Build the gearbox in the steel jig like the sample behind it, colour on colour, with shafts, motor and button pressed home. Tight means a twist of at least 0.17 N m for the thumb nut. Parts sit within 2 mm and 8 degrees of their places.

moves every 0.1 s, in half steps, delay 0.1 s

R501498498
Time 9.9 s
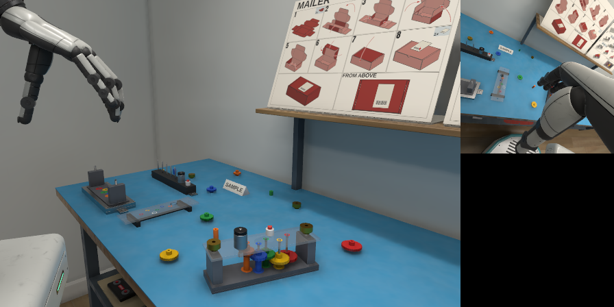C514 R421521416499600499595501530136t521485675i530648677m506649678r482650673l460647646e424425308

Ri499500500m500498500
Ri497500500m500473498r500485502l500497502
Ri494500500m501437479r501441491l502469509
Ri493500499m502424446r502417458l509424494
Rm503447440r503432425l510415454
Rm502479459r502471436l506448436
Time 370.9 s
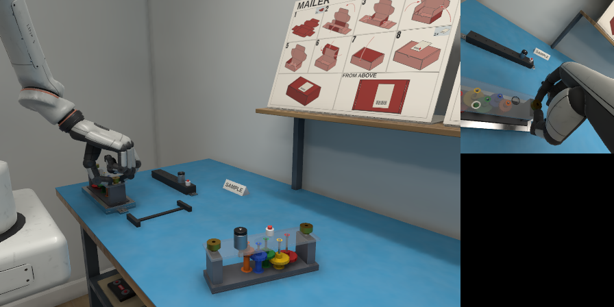C514 R421575468506600502595494532005t518547653i526583656m509563598r486558589l469559580e396430391

Rt506501499i500499499m500500501
Rt506495500i500505500
Rt506494500i500506500
hold
hold
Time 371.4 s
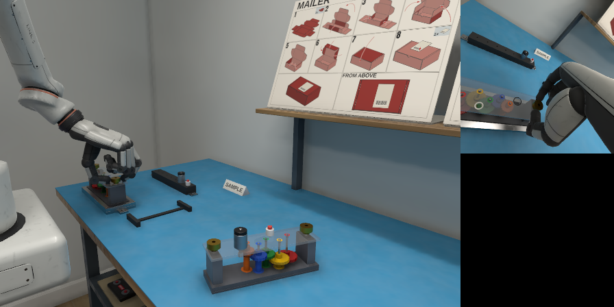C514 R421575469506600502594494532013t524541653i526588656m509563599r486558589l469559580e396430391

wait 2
Rt500501500i499501500m500500502r500500501
Rt500502501i499502500m500499506r500500503l501498503
Rr500499504l501498504
R501498498502504499500m499500503r500500503l500498504
R499500498502514499500m499500501r500500502l500499502
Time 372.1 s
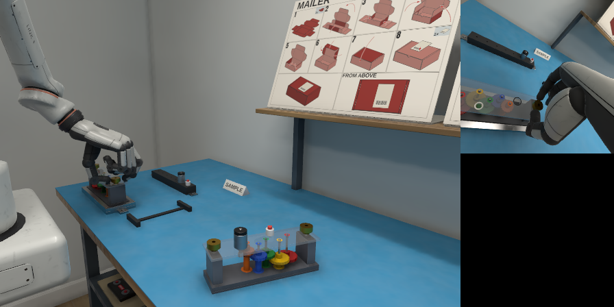C514 R421575469506600502595494532013t524542654i525591657m509562605r486557592l470557583e396430392

R499500498500524500500
R498500499500528500500
R499500496500530500500
R501498496500530500500
R499500498498526501500
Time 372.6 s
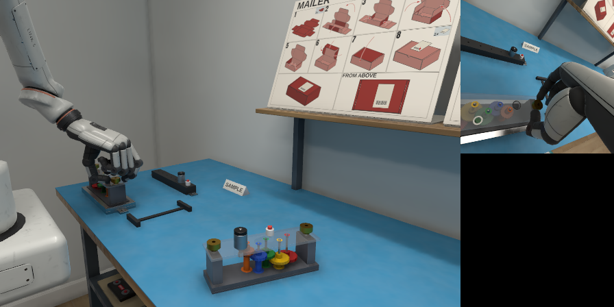C514 R420575469506600502599493509013t524542654i525591657m508562605r486557593l470556585e395432396

R500500500498514501500
R501500498500504500500
hold
hold
Rt500503501i500497500
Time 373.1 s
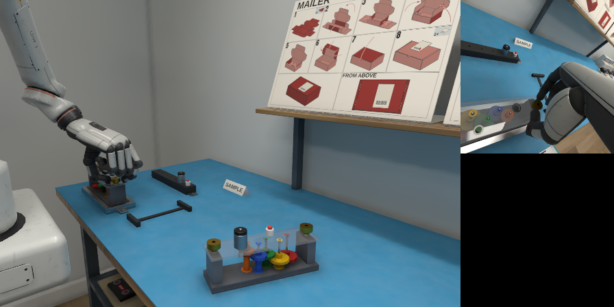C514 R420575469506600500600494499013t524542654i525591657m508562605r486557593l470556585e394433399

Rt500504501i500495500
Rt500504500i500495500
Rt500498500i500495500
Rt500502498i500496498
Rt501509496i502490495m500500496r500500497l501500497
Rt502516493i503485492r500500496
R500498500t502517493i503485492m500500495r500500496l501501496
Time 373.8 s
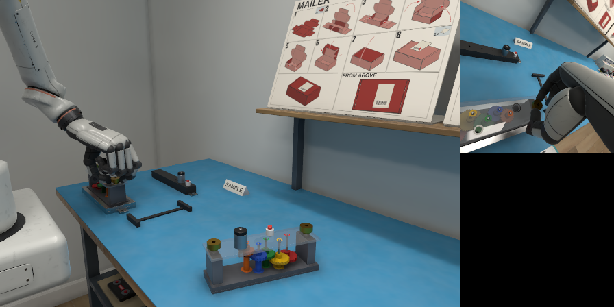C514 R420575469506600500600494499008t524545654i525586656m508562604r486557593l470556584e394433399

Rt502517493i503484492m500500496r500500496l501501496
Rm500500496r500500496
R500498500500502500500m500500496r500501496l500501497
R500498500500510500500m501500496r499501496l500500497
R499498498500518500500m501500496r499501496l500501497
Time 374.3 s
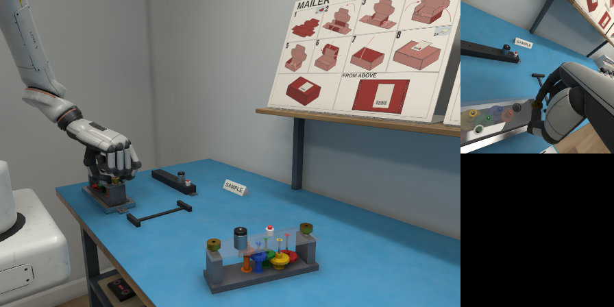C514 R420575469507600500600493499006t523546653i526585656m509562596r486557586l470557578e394433400

R499498498500520500500m500500496r500501496l500501497
R500498500500520500500t504517493m500501496r500501497l500501497
R502498499500520500500
R500498500500522500500m500502498r499502498l500501498
R499498498500522500500
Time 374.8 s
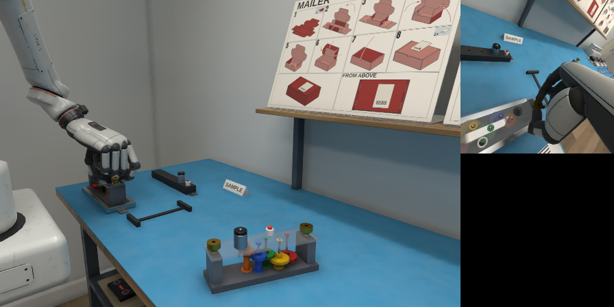C514 R420575469507600499598493482006t522547654i526586656m509563590r486558581l469559573e393435403

R499498498500522500500
R500498500500520500500
R501500502498520501500
R501498502500520500500
R501500502501520502500t506515494r500501500
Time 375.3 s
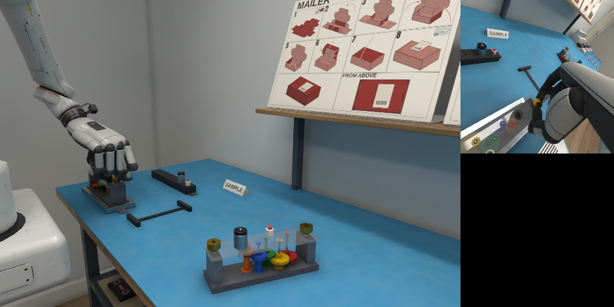C514 R420575468507600498593493463006t522548653i526585656m509564589r486560579l469560572e393438408

R500500500501522502500
R500498500500522500500
R501498502498520501500
R501500502498518501500
R501500502500514500500
